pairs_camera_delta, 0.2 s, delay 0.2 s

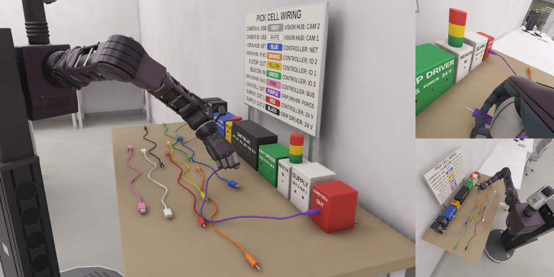R 75 83 946, 40 82 42, 38 27 -88, 3, tips 17 25 91, 16 44 93, 6 38 52, -8 34 48, -18 34 44. Base. Camera 417, -2 -95 -30

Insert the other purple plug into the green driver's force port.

position x=+2 y=+1 z=+1 rotation rx=+0.0 ry=+0.0 rz=+0.1 grip=-3 thumb thumb_x=+0 thumb_y=+11 thumb_z=-6 index index_x=+3 index_y=-13 index_z=-8 middle middle_x=+0 middle_y=+0 middle_z=+0 ring ring_x=+0 ring_y=+0 ring_z=+0 little little_x=+0 little_y=+0 little_z=+0 | base forward=+62 left=+27 turn_left=-5.5
